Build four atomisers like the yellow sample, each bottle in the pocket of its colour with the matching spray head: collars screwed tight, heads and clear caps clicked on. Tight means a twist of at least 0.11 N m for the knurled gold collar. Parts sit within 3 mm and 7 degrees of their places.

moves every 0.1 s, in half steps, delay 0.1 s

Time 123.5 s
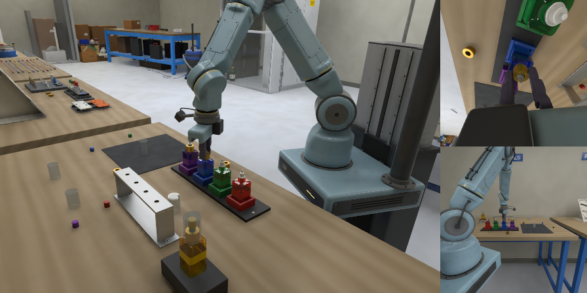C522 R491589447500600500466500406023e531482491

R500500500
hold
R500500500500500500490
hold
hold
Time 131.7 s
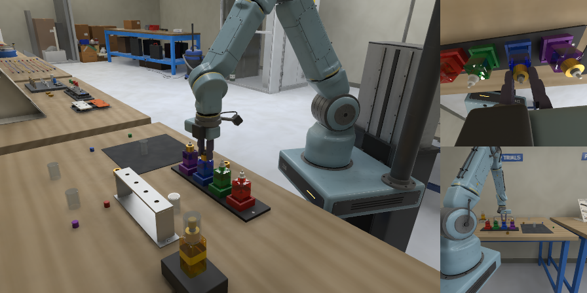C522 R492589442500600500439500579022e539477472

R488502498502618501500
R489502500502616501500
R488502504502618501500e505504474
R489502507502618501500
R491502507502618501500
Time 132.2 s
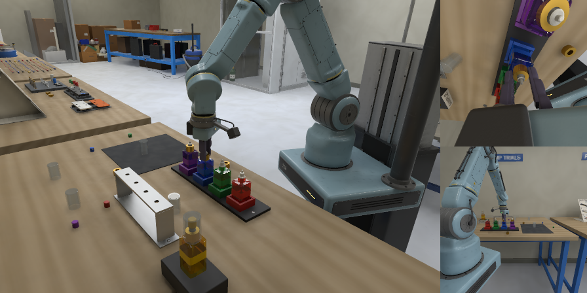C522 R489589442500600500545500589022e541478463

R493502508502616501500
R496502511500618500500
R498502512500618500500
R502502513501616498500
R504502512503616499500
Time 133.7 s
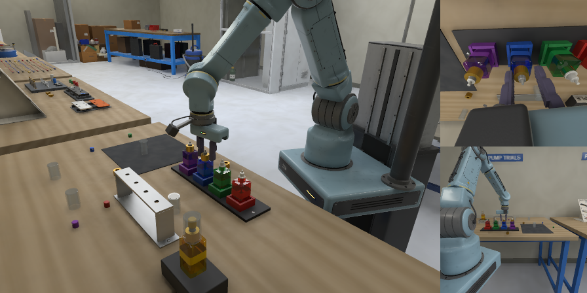C522 R488589447500600500577500436034e546480448

hold
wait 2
R497486501
R495470502
R489456502500494500500
R476452502501486498500
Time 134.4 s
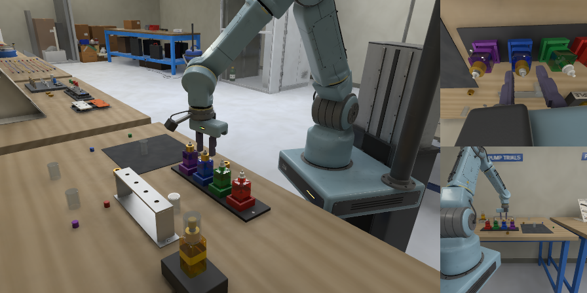C522 R487585447500600500577500436034e548479449

R444468503500466500500
R415490506500442500500
R402510507501420498500
R400520507500404500500
R400528507500394500500
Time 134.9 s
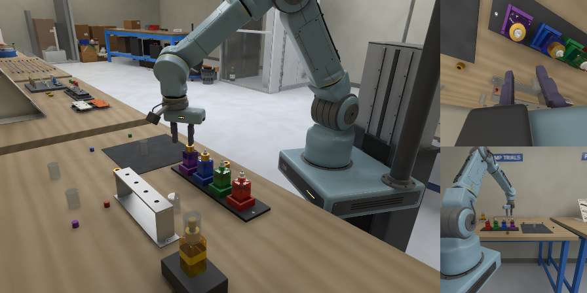C522 R468580448500600500598500482034e538483453

R402532507500392500500
R406536507498396499500
R409538506498398499500
R413540505499398502500
R420542503499402502500
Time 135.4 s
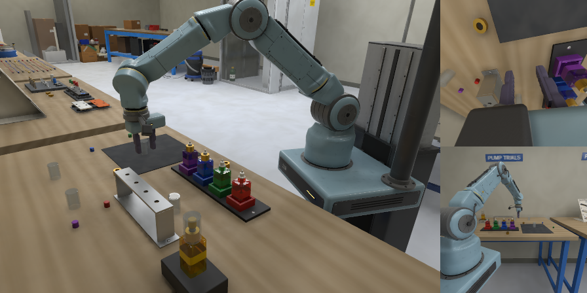C522 R442590450501600500568499573034e515499461

R428542504500406500500
R439544504500410500500
R454540503499422502500
R474530501499444502500
R490518499500468500500
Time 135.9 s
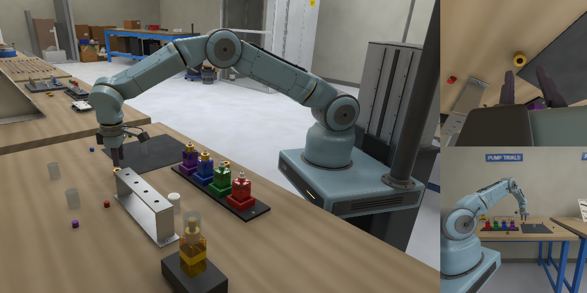C522 R426601451500600500494500600034e501519468

hold
R498502499500498500500
R500500500
hold
hold
R503512499
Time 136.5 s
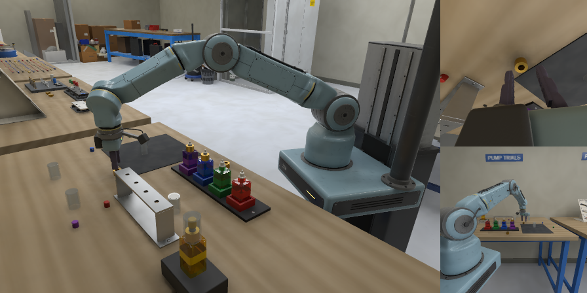C522 R425602451500600500484500599034e499522468

R503524499
R500524500
R499518502
R499514502
R499510502
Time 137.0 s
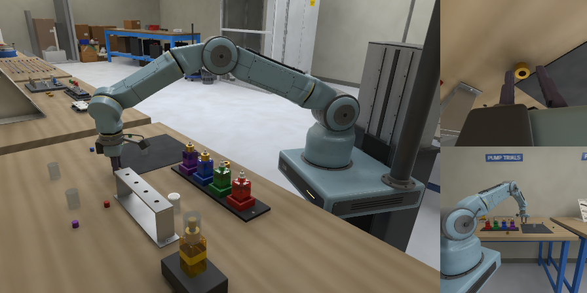C522 R425607451500600500484500599034e498524468

hold
R500502500
R500500500499500502481
R500500500
hold
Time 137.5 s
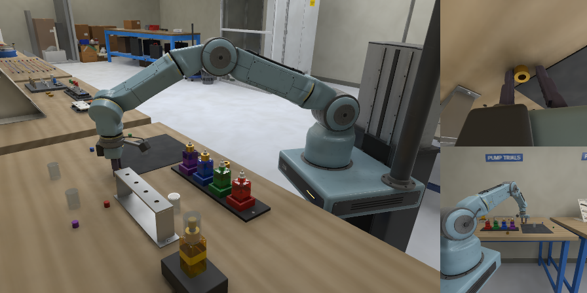C522 R425608451500600500484500599032e498524468

hold
hold
hold
R500500500500500500490
hold
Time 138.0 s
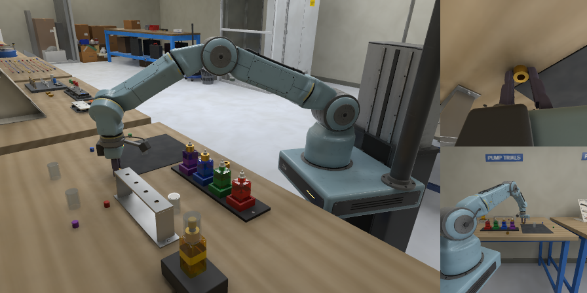C522 R425608451499600500484500599022e498524469

hold
hold
hold
R503488499500498500500
R510472497500496500500
R532458492500486500500
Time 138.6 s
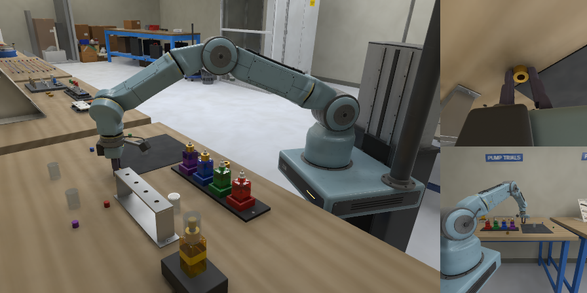C522 R425607451499600500484500599022e498523469

R556454486501470498500
R575452480501450498500e545418516
R587454478501432498500
R593456478500412500500
R594460476500398500500
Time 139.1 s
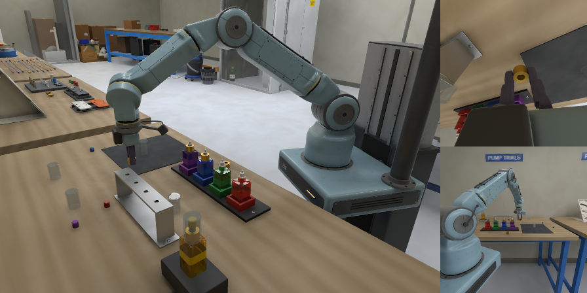C522 R441595447500600500449500586022e508505471

R593462478501392498500
R593464478501390498500
R595466477501390498500
R595468477501390498500
R594472476499390497500
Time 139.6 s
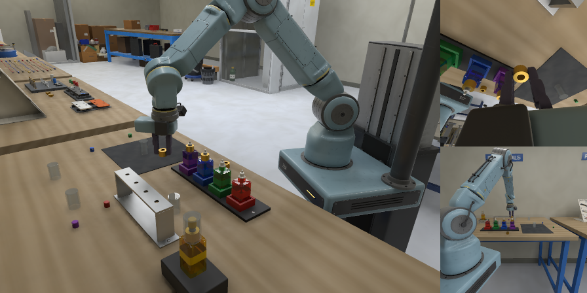C522 R467585441499600500400499502022e523487478

R595474477499390497500
R595476477501392498500
R589482477501400498500
R575490480501416498500e526486516
R560498485499434497500
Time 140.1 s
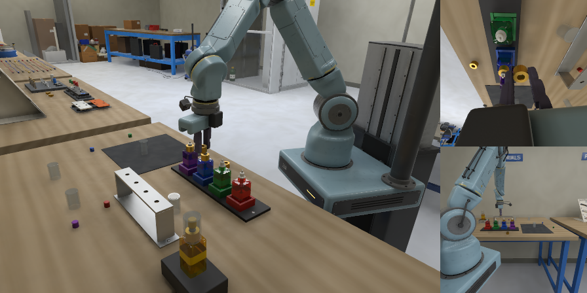C522 R493578434499600500447500415022e536478483

R537506492499458497500
R517510495500476500500
R506508496500488500500
hold
R500502500
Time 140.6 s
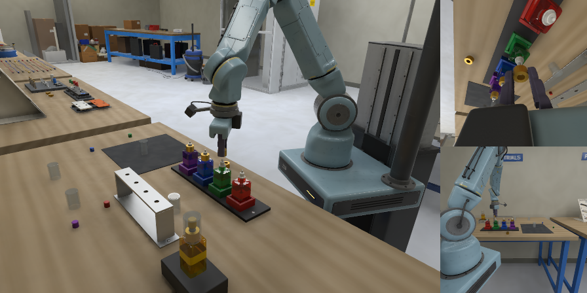C522 R503579432500600500482500402022e538477485

hold
R500500500
hold
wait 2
R500510500
R502518501
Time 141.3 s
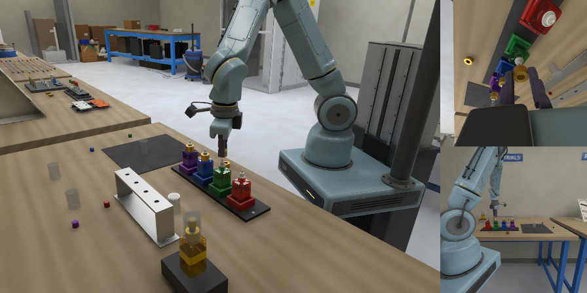C522 R503579432500600500482500402022e538477485

R500524500
R499528502
R500524500
R500516500
R500512500
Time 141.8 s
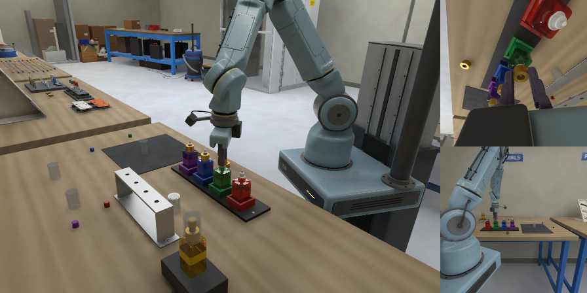C522 R503585432500600500482500402022e534479484

R500510500
R500508500
hold
R500502500
hold
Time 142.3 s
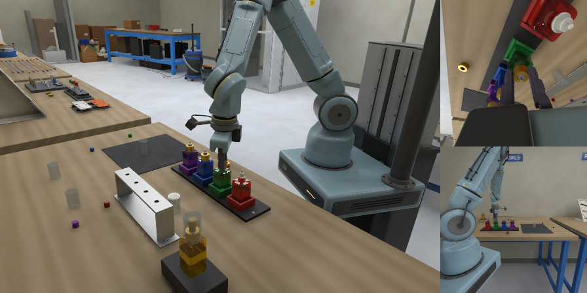C522 R503588432500600500482500402022e533480483

hold
R504502499500538500500
R507502498500580500500
R508502496500602500500
R508502494500608500500
R507502492502610501500
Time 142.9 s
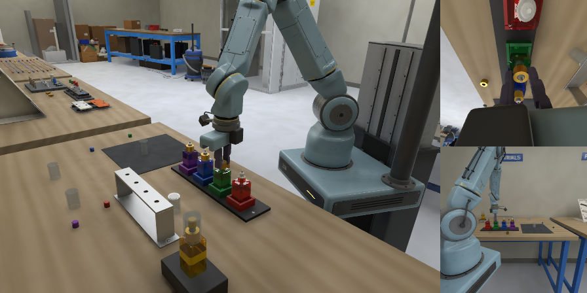C522 R504588432500600499430499429022e536478479

R505502491502610501500
R503502491500612500500
R501502490500612500500
R499502491501612498500
R497502490501616498500
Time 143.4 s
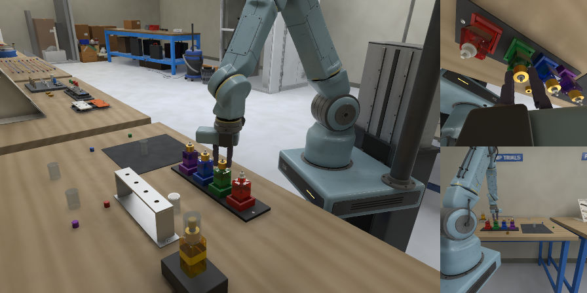C522 R505588429500600499404500527022e542476470

R494502492502618501500
R492502493502618501500
R491502495500618500500
R490502499500618500500
R489502500500618500500
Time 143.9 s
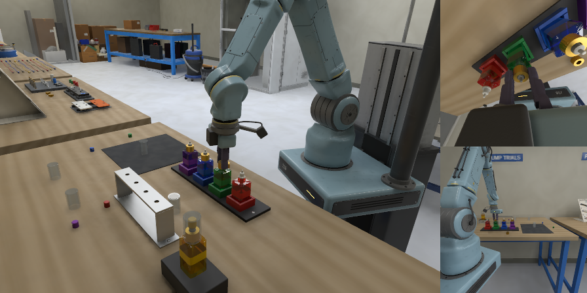C522 R503588427499600500481500598022e546476461

R490502503500618500500
R492502506501616498500
R491502507501618498500
R493502508502618501500
R497502509502616501500
